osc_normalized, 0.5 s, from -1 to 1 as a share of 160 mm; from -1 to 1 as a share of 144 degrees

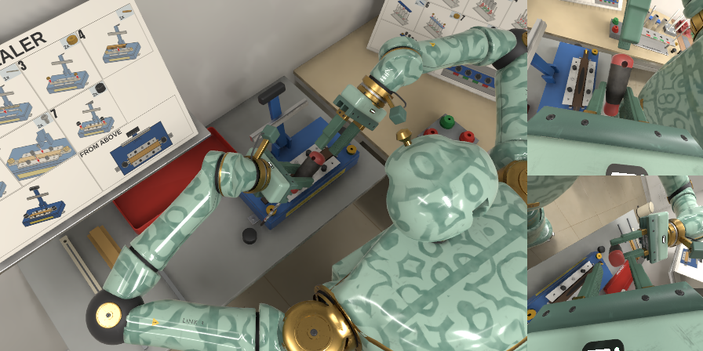R 368 -13 274, -9 78 -62, 15 62 77, 46. L 362 56 228, -11 -78 -62, -99 2 15, 32. Base. Camera 1 392 1096, 41 -27 -87, -55 -83 1

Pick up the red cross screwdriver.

[-0.020, 0.229, -0.155, 0.001, -0.007, 0.003, 0.16, 0.000, 0.000, 0.000, 0.000, 0.000, 0.000, 1.00, 0.000, 0.000, 0.000]
